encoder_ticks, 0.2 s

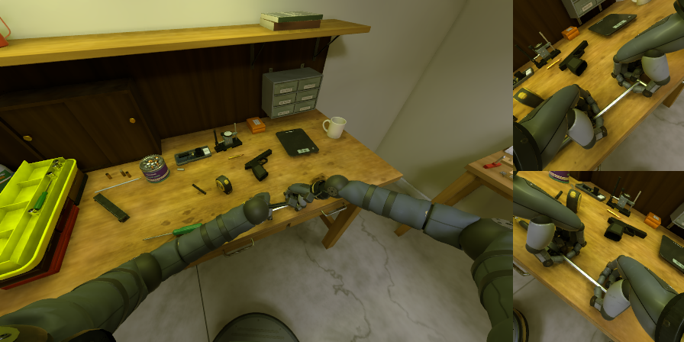R joints 60 43 -86 89 76 -34 12, 541 -110 -6, -16 21 -97, 80 61 0, 0, tips 19 36 104, 19 55 106, 7 44 72, -9 40 64, -21 40 58. L joints 30 13 -58 100 3 -79 74, 505 -25 -2, 3 -24 -97, -99 -14 1, 1, tips 18 -34 107, 18 -57 108, 6 -43 74, -10 -41 66, -21 -39 60. Torso joints 802. Head 3 46. Camera 130 5 614, 69 4 -72, 5 -100 0
2730,2538,1064,3066,2913,1660,2181,0,19,36,104,19,55,106,7,44,72,-9,40,64,-21,40,58,2387,2199,1385,3189,2079,1146,2887,1,18,-34,107,18,-57,108,6,-43,74,-10,-41,66,-21,-39,60,802,2083,2572

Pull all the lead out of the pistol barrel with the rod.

2725,2547,1070,3042,2957,1665,2126,0,20,50,97,22,43,99,7,44,69,-10,40,61,-21,40,55,2385,2201,1385,3181,2079,1155,2886,0,17,-37,106,19,-54,107,6,-43,74,-10,-41,65,-21,-39,60,802,2084,2572
